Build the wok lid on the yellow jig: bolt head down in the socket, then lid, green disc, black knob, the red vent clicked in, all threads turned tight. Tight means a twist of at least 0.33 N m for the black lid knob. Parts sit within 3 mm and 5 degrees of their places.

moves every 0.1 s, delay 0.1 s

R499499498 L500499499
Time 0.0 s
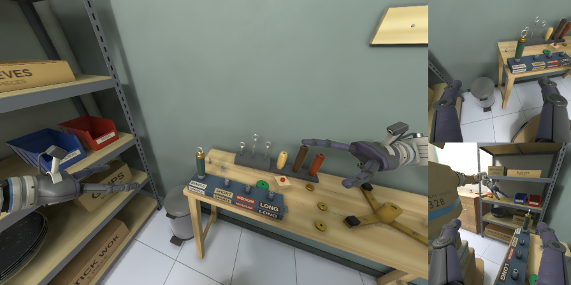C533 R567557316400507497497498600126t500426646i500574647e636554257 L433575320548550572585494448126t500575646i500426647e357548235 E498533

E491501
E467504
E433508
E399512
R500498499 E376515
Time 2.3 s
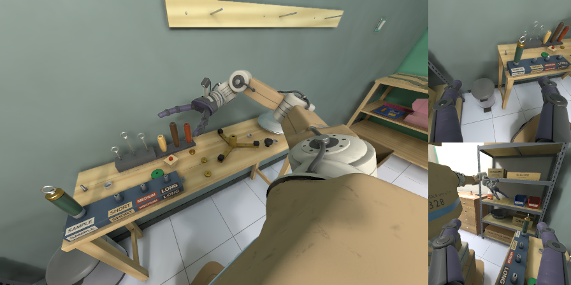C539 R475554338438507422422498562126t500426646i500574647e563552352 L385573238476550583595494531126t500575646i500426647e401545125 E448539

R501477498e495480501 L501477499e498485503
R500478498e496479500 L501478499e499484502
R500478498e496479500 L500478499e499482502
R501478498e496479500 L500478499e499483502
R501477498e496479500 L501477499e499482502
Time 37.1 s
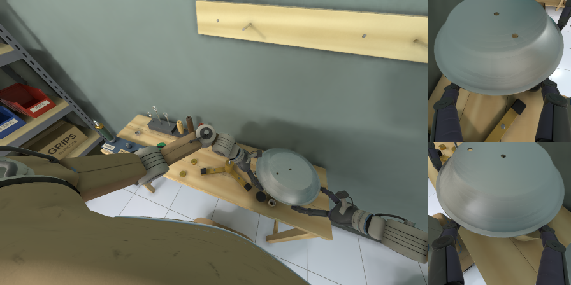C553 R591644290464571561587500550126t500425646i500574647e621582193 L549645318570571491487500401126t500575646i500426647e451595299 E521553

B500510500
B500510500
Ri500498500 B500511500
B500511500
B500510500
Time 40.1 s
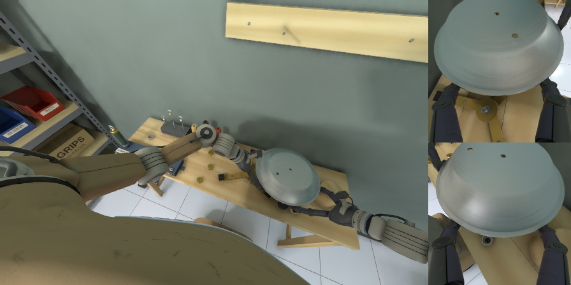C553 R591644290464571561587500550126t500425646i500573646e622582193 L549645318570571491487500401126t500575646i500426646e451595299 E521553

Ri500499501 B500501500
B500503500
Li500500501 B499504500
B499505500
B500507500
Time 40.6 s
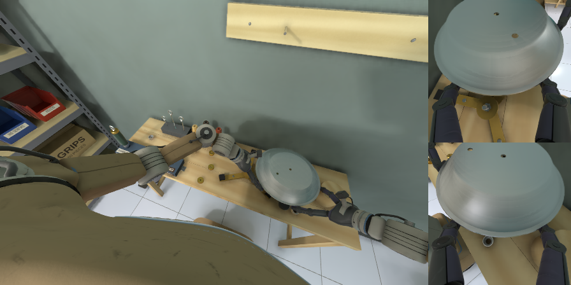C553 R591644290464571561587500550126t500425646i500574647e621582193 L549645318570571491487500401126t500575646i500425646e451595299 E521553

B500508500
B500509500
Li500502500 B500510500
B500511499
Li500502500 B500511499
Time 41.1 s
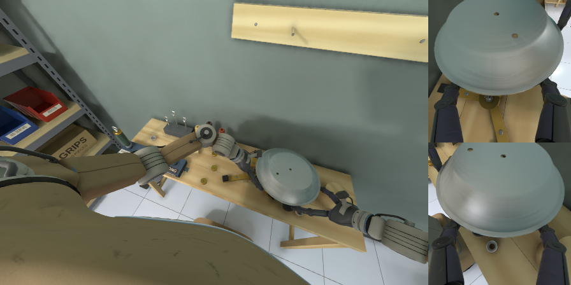C553 R591645290464571561587500550126t500425646i500574647e622582193 L549645318570571491487500401126t500575646i500426647e451595299 E521553

B500510500
B500510500
B499510500
B499509500
B500508500
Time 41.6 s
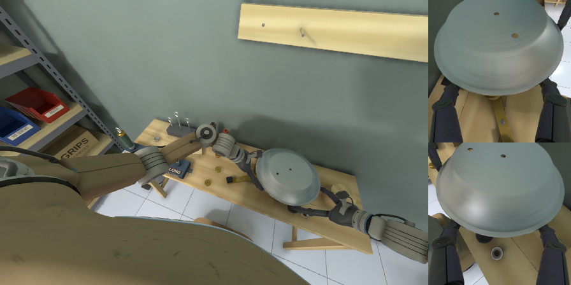C553 R591645290464571561587500550126t500425646i500574647e622582193 L549645318570571491487500401126t500575646i500426646e451595299 E521553

Li500501501 B500506500
B500505500
B500504500
Li500502501
hold
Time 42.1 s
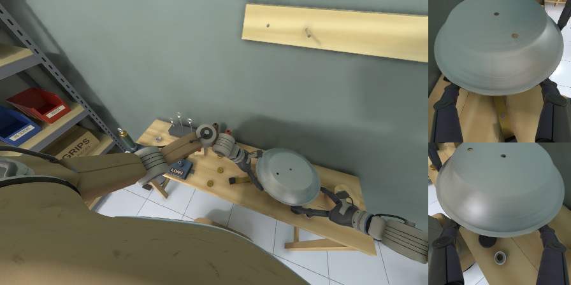C553 R591644290464571561587500550126t500425646i500574647e621582193 L549645318570571491487500401126t500575646i500426647e451595299 E521553

B500502500
B500504500
B500507500
B500509500
B499510500
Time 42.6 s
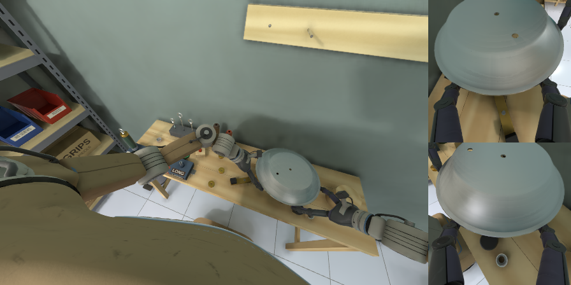C553 R591645290464571561587500550126t500425646i500574647e621582193 L549645318570571491488500401126t500575646i500426647e451595299 E521553

B499510500
Li500502500 B500509500
B500509500
B500508500
B500506500
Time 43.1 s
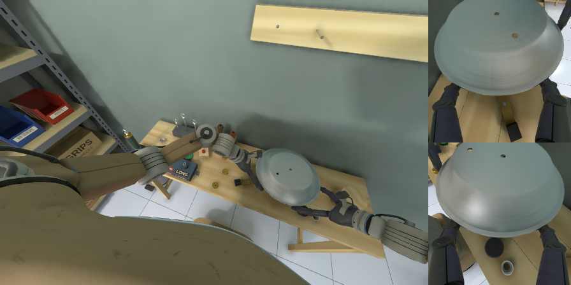C553 R591645290464571561587500550126t500425646i500574647e622582193 L549645318570571491487500401126t500575646i500427647e451595299 E521553

B500504500
Rt500501500
hold
hold
R495498500500500500500 L495498500500500500500i500501501
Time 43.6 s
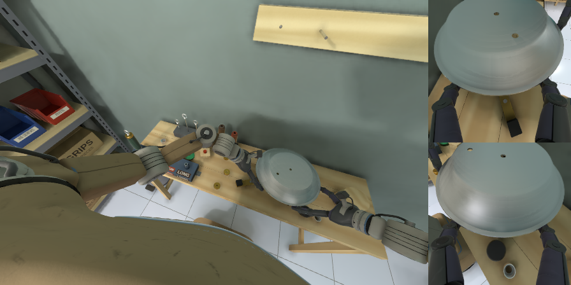C553 R591645290464571561587500550126t500426646i500574647e621582193 L549645318570571491487500401126t500575646i500427646e451595299 E521553

R490498502 L490498501
R483498504 L482499503
R477500505i500499500 L477500505
R474509505 L474509505
R473519506t500500501 L474519505i500501500
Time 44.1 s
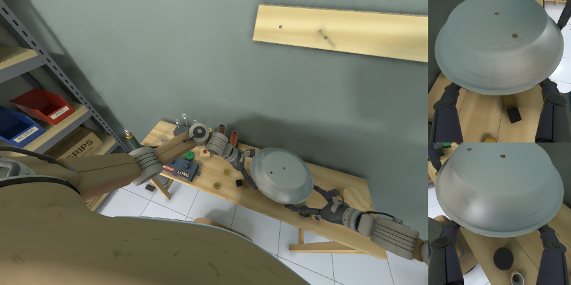C553 R584645292464571561587501550126t500426646i500574647e619585195 L542645320570571491488499401126t500575646i500426647e446596299 E521553

R479523504 L479524504
R485522503 L485523502
R491516501500499499500 L491516501
R495509500 L495509500501499500500
R497503500t500500499i500499501 L497503500i500501501
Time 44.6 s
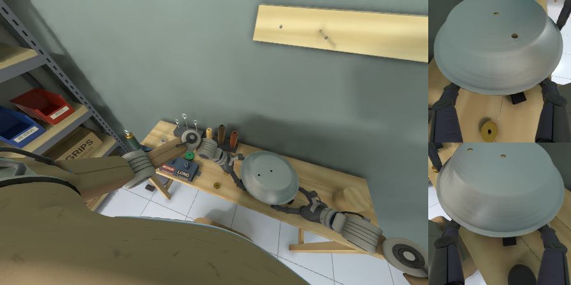C553 R576656294464571561586500551126t500425647i500574646e612593197 L534656322570571491488499401126t500575646i500426646e440598298 E521553

Lt500499500
hold
hold
R499500499 L499499499
R498501499 L499501499
R498502499 L499502499i500502500
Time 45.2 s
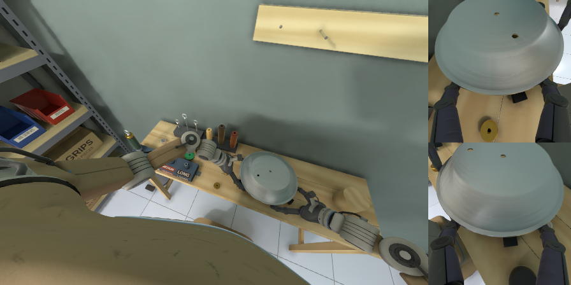C553 R576657294464571561586500551126t500425646i500574647e611594198 L533657322570571492489499401126t500575646i500426647e440599297 E521553

R499502499 L499503499
R499503500 L499503499t500500501
R498502500 L499502499
hold
hold
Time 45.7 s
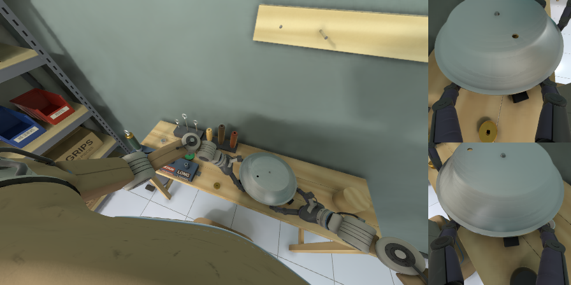C553 R576659294464571561586500551126t500425646i500574647e610595198 L533659322570571491489499401126t500575646i500426646e440599297 E521553

Ri500498500 Lt500498500i500501501
hold
R499499499 L499499499
R499501499 L499502499
R499504499 L499505499
R499506500 L499506499
R499508500 L499507499
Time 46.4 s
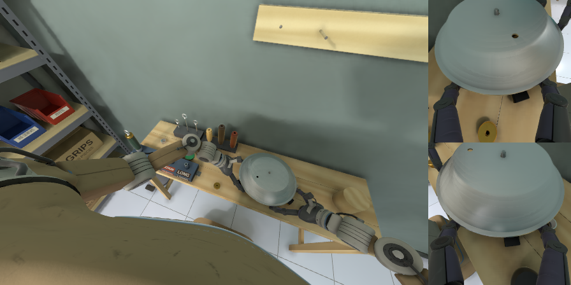C553 R576660294464571561586500551126t500425646i500574646e610595198 L533660322570571491488499401126t500574646i500426647e440599297 E521553

R499508499 L499508499
R498507499t500500501i500499501 L498507500
R500504497 L496504500
R502500494 L492500500
R505495488i500499500 L487495500t500500501
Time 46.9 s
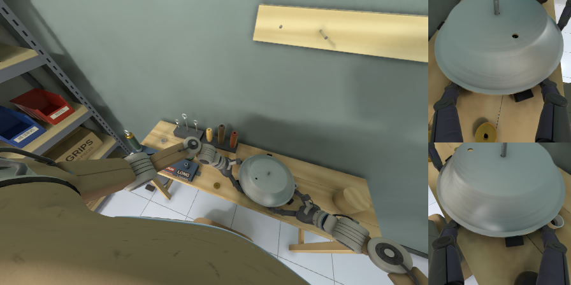C553 R576665293464571561586500551126t500425646i500574647e608596199 L533665322570571492488500401126t500574646i500426647e441599296 E521553

R507488485i500501500 L483488501t500501500i500500499
R506477488 L485477501
R504468493 L490468500
R502463495 L494463500i500499500
R501463496 L496463500
